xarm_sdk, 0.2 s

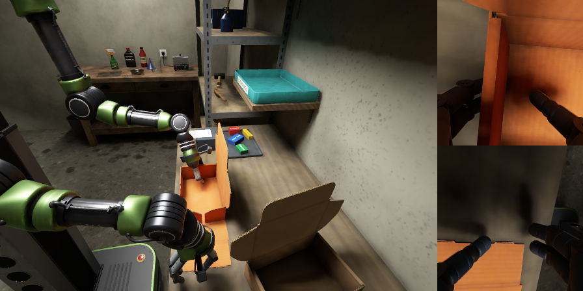R 456 -290 32, -14 -4 -99, -98 -15 15, 44, tips 0 -31 146, 12 30 147, -12 30 147. L 520 85 29, 29 7 -95, -4 -100 -9, 45, tips 0 32 146, 12 -30 147, -12 -30 146. Base. Camera 470 -558 599, 16 82 -55, 98 -18 1
right.set_servo_cartesian([456.1, -289.8, 31.6, 171.5, -1.2, -80.9])
right.set_gripper_position(296)
right.move_thumb(0.0, -31.1, 145.6)
right.move_index(11.5, 29.7, 146.7)
right.move_middle(-11.5, 30.1, 146.7)
left.set_servo_cartesian([520.4, 85.1, 29.0, -174.8, -16.7, -3.5])
left.set_gripper_position(300)
left.move_thumb(0.0, 31.6, 145.9)
left.move_index(11.5, -30.2, 146.6)
left.move_middle(-11.5, -29.9, 146.3)
base.move(0.0, 0.0, 0.0)

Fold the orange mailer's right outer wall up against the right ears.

right.set_servo_cartesian([455.4, -291.4, 16.6, 171.5, -1.3, -80.4])
right.move_index(11.5, 29.6, 146.6)
right.move_middle(-11.5, 30.0, 146.8)
left.set_servo_cartesian([513.6, 79.9, 21.4, -174.8, -17.1, -2.5])
left.set_gripper_position(297)
left.move_thumb(0.0, 31.3, 145.8)
left.move_index(11.5, -30.8, 146.7)
left.move_middle(-11.5, -30.2, 146.8)
base.move(0.1, -0.2, 0.0)
